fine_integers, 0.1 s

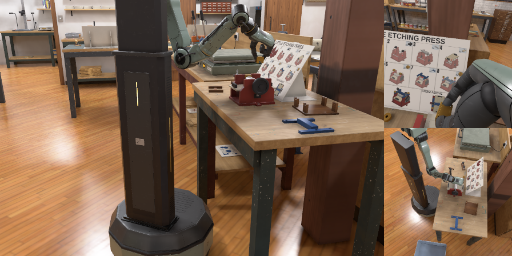R 171 -475 1100, 46 20 -87, 42 -91 2, 9, tips 20 35 148, 21 72 150, 9 54 76, -14 52 67. Base. Camera -1486 -824 1300, 87 37 -32, 39 -92 0
17105,-47501,110010,-28761,-6384,-7757,910,2001,3493,14834,2111,7238,15009,855,5388,7610,-1357,5215,6724,0,0,0

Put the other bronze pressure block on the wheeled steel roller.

11904,-48392,107591,-28257,-7555,-7516,0,2196,4963,14445,2335,5846,14594,850,5394,7695,-1355,5219,6717,-36,1,-2
